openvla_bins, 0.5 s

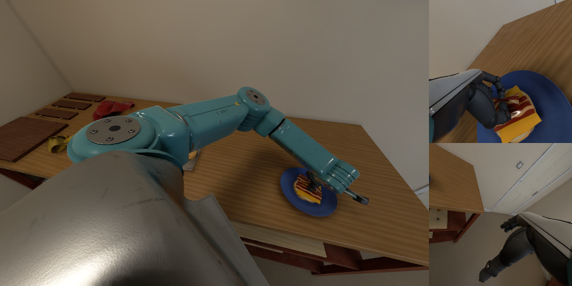R 507 359 42, 0 70 72, 86 -37 36, 96, tips 15 -12 123, 21 106 124, 4 106 125. L 368 157 561, 0 70 71, -46 63 -62, 0, tips 17 -30 106, 22 -45 106, 6 -45 63. Base. Head 59 46. Camera 541, 0 -70 -72

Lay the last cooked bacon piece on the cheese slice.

128 128 128 128 128 128 255 128 128 128 128 128 128 128 128 128 128 127 127 128 128 128 39 128 132 129 125 109 131 128 128 134 128 128 128 128 128
